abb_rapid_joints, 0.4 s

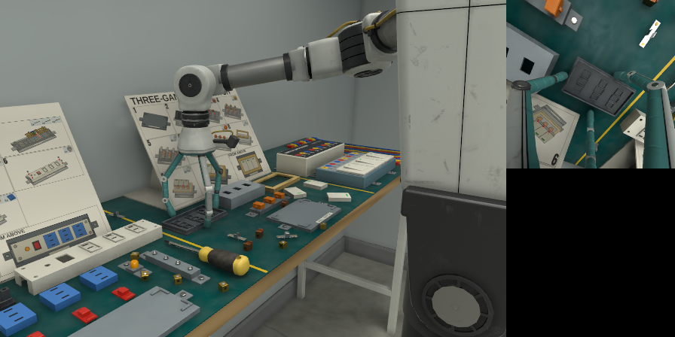R joints 68 47 -80 77 -104 79 118, 579 -259 12, 0 0 -100, -3 100 0, 105, tips 0 -59 200, 51 29 200, -51 29 200. Torso joints 396. Base. Camera -28 354 359, 57 -77 -27, -80 -59 1
MoveAbsJ [67.8,46.7,-79.9,76.8,-104.0,79.3,118.2], vmax, fine, tool0;
g_MoveTo 104.6;
Set_thumb [0.0,-58.8,199.8];
Set_index [50.9,29.1,199.9];
Set_middle [-51.0,29.1,199.9];
Set_torso [396.3];
Set_base [0.0,0.0,0.0];

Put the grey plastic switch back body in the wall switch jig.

MoveAbsJ [67.8,46.7,-79.9,76.8,-104.0,79.3,118.1], vmax, fine, tool0;
g_MoveTo 90.1;
Set_thumb [0.0,-51.9,199.8];
Set_index [42.1,23.8,199.7];
Set_middle [-42.3,23.9,199.9];
Set_base [0.0,-0.1,0.0];
